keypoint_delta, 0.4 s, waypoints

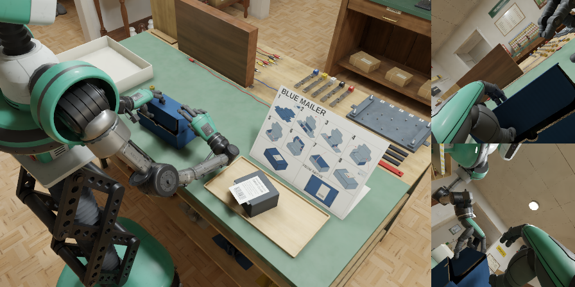R -110 867 1002, -56 27 79, -36 -93 6, 63, tips 15 8 125, 24 86 126, 6 86 125, -10 41 66, -21 39 60. L -238 908 1110, 33 86 39, -58 52 -63, 52, tips 15 -13 125, 24 -80 125, 6 -80 125, -10 -40 63, -22 -39 57. Base. Camera 1847, 0 71 71, 100 0 0

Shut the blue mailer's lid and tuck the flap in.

R524477477499509495506499507t500499500i500500500m500500500r500500499l500500500 L493522494518487519496502495t501493500i499504500m500502500r500500501l500500500 B500500500
